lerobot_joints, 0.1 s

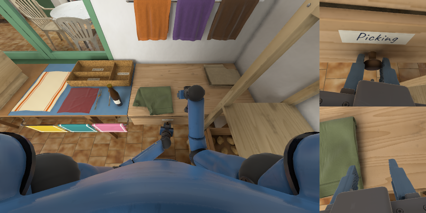R joints -9 9 128 -3 -101 3, 553 -155 962, 58 4 -81, 7 -100 0, 55. L joints -53 -5 85 -48 -48 67, 450 -62 697, 78 -13 -61, -16 -99 0, 29. Torso joints 628. Base. Head 0 58. Camera 111 0 1538, 52 0 -85, 0 -100 0
{"right_j1.pos": -8.6, "right_j2.pos": 9.4, "right_j3.pos": 127.7, "right_j4.pos": -2.7, "right_j5.pos": -101.2, "right_j6.pos": 3.1, "right_grip.pos": 58, "left_j1.pos": -52.8, "left_j2.pos": -4.6, "left_j3.pos": 84.7, "left_j4.pos": -48.0, "left_j5.pos": -47.9, "left_j6.pos": 66.6, "left_grip.pos": 31, "t1.pos": 627.9, "forward.pos": 0.0, "left.pos": 0.0, "turn_left.pos": 0.0, "pan.pos": 0.0, "tilt.pos": 58.0}

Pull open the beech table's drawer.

{"right_j1.pos": -8.7, "right_j2.pos": 9.4, "right_j3.pos": 127.8, "right_j4.pos": -2.8, "right_j5.pos": -101.3, "right_j6.pos": 3.1, "right_grip.pos": 59, "left_j1.pos": -53.2, "left_j2.pos": -4.9, "left_j3.pos": 84.6, "left_j4.pos": -47.5, "left_j5.pos": -48.5, "left_j6.pos": 67.0, "left_grip.pos": 25, "t1.pos": 627.7, "forward.pos": -43.1, "left.pos": 0.0, "turn_left.pos": 0.0, "pan.pos": 0.0, "tilt.pos": 58.0}
